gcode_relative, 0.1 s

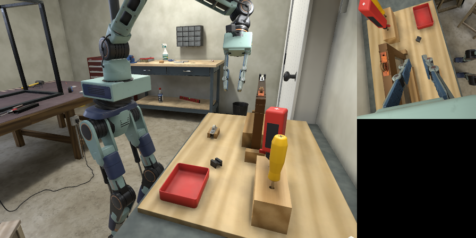R 604 -3 247, 10 -49 -87, -98 -21 0, 34. Camera 835 -728 398, -50 79 -35, 85 53 -3

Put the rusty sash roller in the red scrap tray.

G91 G1 X18.2 Y1.4 Z11.8
